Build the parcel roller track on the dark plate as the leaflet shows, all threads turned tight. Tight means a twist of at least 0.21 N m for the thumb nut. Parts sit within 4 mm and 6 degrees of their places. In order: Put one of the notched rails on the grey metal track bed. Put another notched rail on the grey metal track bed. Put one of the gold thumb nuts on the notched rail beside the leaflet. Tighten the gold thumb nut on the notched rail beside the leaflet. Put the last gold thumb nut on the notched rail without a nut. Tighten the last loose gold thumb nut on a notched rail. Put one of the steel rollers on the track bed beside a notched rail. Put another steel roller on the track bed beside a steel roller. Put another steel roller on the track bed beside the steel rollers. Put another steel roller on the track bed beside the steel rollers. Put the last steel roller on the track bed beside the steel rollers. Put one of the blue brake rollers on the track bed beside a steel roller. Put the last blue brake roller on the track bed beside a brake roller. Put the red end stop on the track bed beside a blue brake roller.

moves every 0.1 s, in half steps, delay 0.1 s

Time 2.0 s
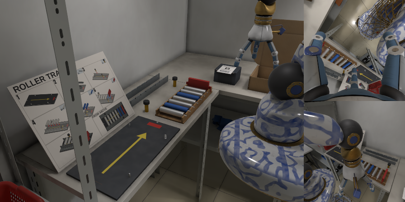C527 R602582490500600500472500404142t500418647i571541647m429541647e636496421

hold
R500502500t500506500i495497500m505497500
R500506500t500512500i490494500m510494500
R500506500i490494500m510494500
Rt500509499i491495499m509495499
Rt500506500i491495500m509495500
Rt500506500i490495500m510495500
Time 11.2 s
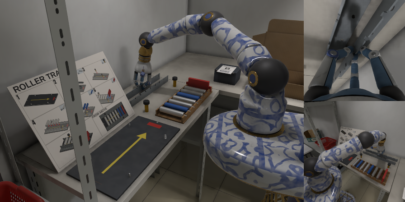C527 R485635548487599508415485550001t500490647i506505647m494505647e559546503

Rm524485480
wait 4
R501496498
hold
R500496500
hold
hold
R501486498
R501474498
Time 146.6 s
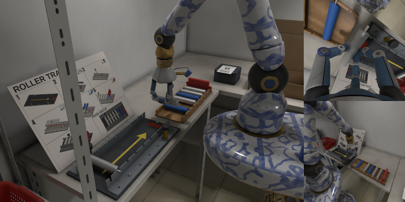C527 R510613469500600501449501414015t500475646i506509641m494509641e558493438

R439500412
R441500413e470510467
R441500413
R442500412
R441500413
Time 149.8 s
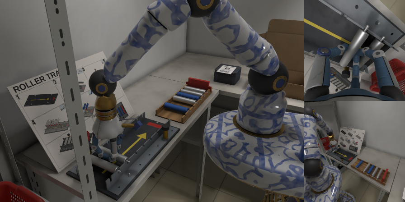C527 R467628406500600501448500414015t500475646i506509641m494509641e529513412

hold
hold
R502500501t500521490i488489492m511490492
R502502501t500512495i500496499m500496499
Rt500500499i513504504m487504504
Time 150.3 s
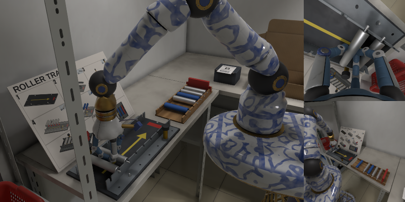C527 R467628407500600501448500414016t500475646i506510641m494510641e528513412

R500500500t500495500i518507505m482507505
Ri522505505m480507505
R500500500t500495501i518505504m483505504
Rt500498501i514503503m488502502
R500500500m492501501
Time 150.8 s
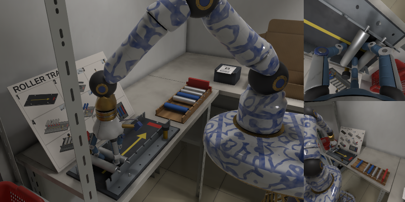C527 R467628407500600501448500414046t500470646i527515647m473516647e528513412

Rt500501500i505502501
R502500501i501502500m499500500
Ri499502500m504499500
Ri498501500m506499500
Ri496501499m506499499
Ri495500499
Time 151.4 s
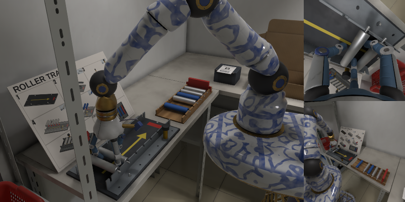C527 R467628407500600501448500414050t500470647i532516648m471516647e528513412

R500498500i495500499
R500488500i495500500
R500474500
R502450504i498499500
R509434512i500499500
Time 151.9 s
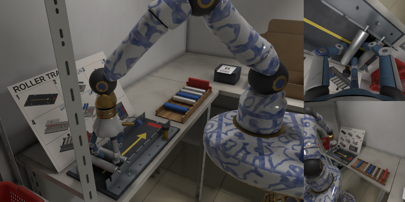C527 R467626407500600501448500414044t500470647i526516647m474515646e530511412

R523444533
R536464554
R547482573
R557494586
R559498590
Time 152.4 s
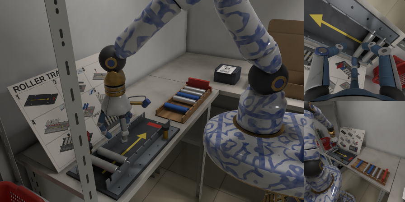C527 R475614418499600501448500414044t500470647i526515647m474515646e540502419

R561498591
R559500590
R559500590
R561500591
R561500591
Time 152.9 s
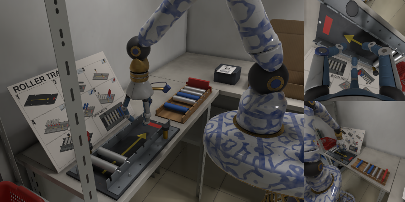C527 R492614442499600500448500414044t500470647i526515647m474515646e549496429

R561498591
R561498588
R561500588e517496521
R559500590
R559500590
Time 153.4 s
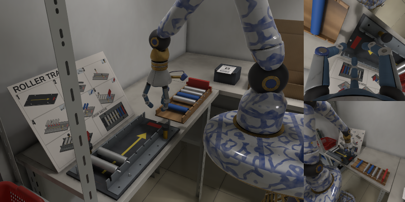C527 R508614467499600500448500414044t500470647i526515647m474515646e557493437

R561500591
R562500589500500497500
R561498588
R559500590
R557504586
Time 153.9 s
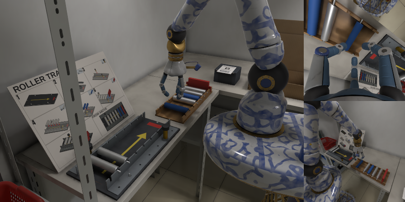C527 R525614491500600499449499414044t500470647i526515647m474515646e560494446

R547518567
R534532547
R517534526
R507528511
R502516501
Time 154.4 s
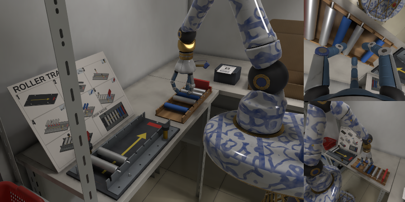C527 R536619507500600499449499414044t500470647i526515647m474515646e558498457

hold
hold
hold
hold
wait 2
R498512499
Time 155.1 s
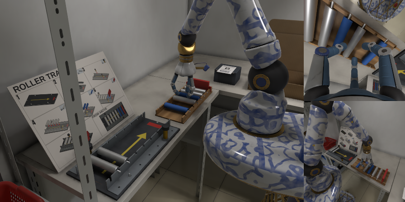C527 R536621507500600500448500414044t500470647i526515647m474515646e557498458

R498526499
R499534502502500501500
R500534500
R500530500
R500524500e484514510
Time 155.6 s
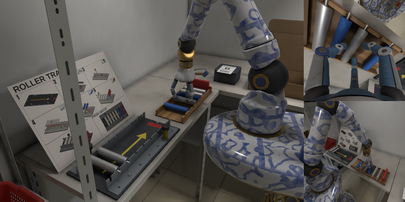C527 R536629507500600500448500414044t500470647i526515647m474515646e555501461

R500514500
hold
hold
Rt500501501i497498500m502499500
Rt500503501i495497500m504498501
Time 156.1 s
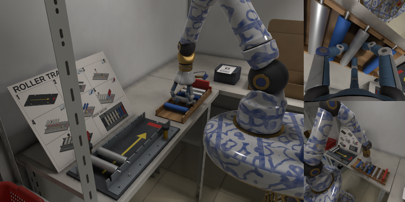C527 R536631507500600501448500414042t500473646i526515647m474515646e552503463

Rt500504500m504498500
Rt500505500i495497500m504497500
Rt500500499i500500499m505497500
Rm505497500
Rt500500499m505496499
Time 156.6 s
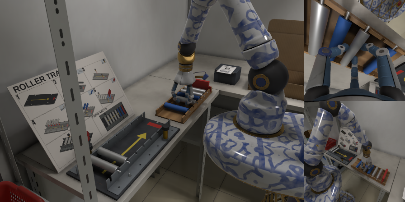C527 R536631507500600500448500414034t500475647i521513647m479513647e552503463

Rm505496499
Rt500499500m505496499
R500500500t500504499i496497499m506496498
Rt500513495i485490493m516489491
Rt500521491i475485486m525484483
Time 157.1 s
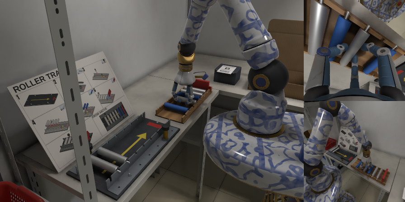C527 R536631507500600500448500414031t500474646i521513646m484511647e552503463

Rt500523489i475485484m525483481
Rt500525488i481486487m519483484
Rt500526487i488487492m513484489
Ri489487492m512484490
hold
